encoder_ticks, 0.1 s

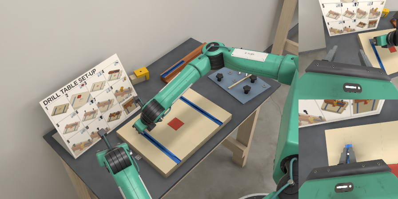R joints 80 16 -95 83 -126 81 93, 704 -47 877, 42 -16 -89, -36 -93 0, 6. L joints 49 36 -34 98 -116 71 -9, 719 186 1019, 53 -52 -67, -71 -70 -2, 70. Torso joints 632. Base. Camera 251 758 2013, 31 -62 -72, -93 -37 -7
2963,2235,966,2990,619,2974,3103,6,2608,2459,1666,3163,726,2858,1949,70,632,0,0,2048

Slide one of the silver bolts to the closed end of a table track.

2963,2233,967,2969,619,2963,3087,0,2608,2460,1666,3163,726,2858,1949,70,633,0,0,2048
